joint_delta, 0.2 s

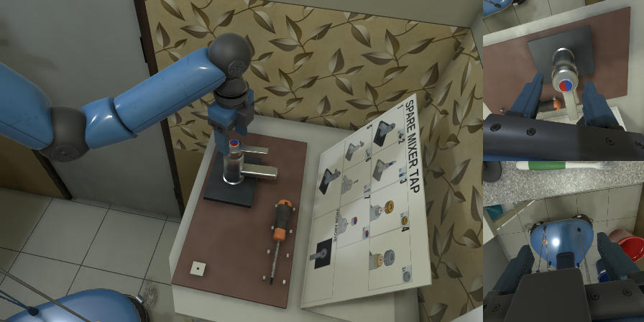R joints -20 9 105 0 -113 20, 454 -81 141, 0 0 -100, 0 -100 0, 94. L joints 29 21 93 0 -112 -56, 497 448 173, 2 2 -100, 45 89 2, 56. Torso joints 803. Base. Camera 583 -70 786, -7 60 -80, 99 16 3

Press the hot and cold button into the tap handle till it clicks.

R500498503500499500500 L501416663502478500500
